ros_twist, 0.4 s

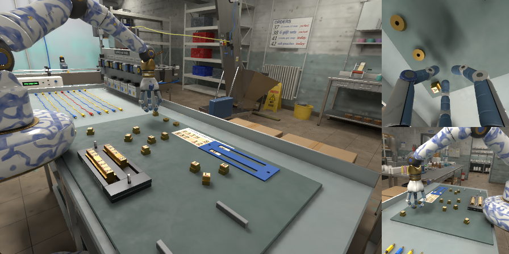R 603 156 70, 0 -8 -100, -60 80 -7, 29, tips 0 -23 146, 20 12 146, -19 11 146. Base. Camera 123 -698 346, 61 71 -35, 76 -64 4

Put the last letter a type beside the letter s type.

twist: {linear: {x: 0.106, y: 0.124, z: -0.015}, angular: {x: -0.07, y: 0.09, z: 0.84}}
gripper: {position: 0.029}
thumb: {thumb_x: 0.000, thumb_y: 0.000, thumb_z: 0.000}
index: {index_x: 0.000, index_y: 0.000, index_z: 0.000}
middle: {middle_x: 0.000, middle_y: 0.000, middle_z: 0.000}
cmd_vel: {linear: {x: 0.000, y: 0.000}, angular: {z: 0.000}}
